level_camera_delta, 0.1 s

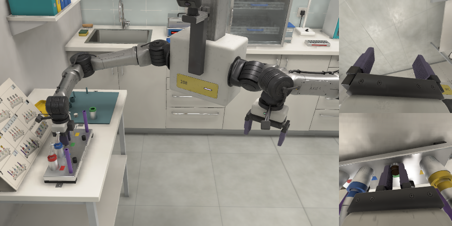R -435 799 1063, 0 100 0, 0 0 100, 18. L 299 548 772, 0 100 0, -84 0 54, 94. Base. Camera 851, 1 53 85, 100 -2 0

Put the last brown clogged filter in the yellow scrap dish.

R500494500500500500482 B500500500
